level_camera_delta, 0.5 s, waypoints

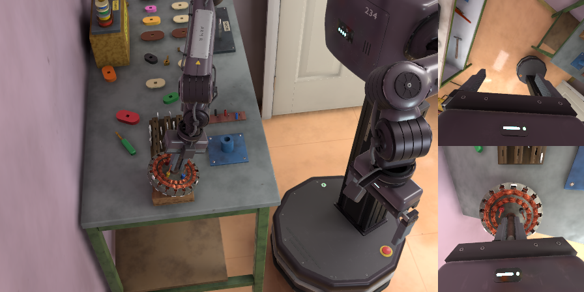R -149 1160 912, -32 94 -8, 91 33 25, 15. L 258 801 513, 0 100 0, -53 0 85, 110. Base. Camera 1269, -2 76 65, 100 3 0

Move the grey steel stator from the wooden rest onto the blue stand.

R519467504491499529486 L501500500500500500500 B500500500
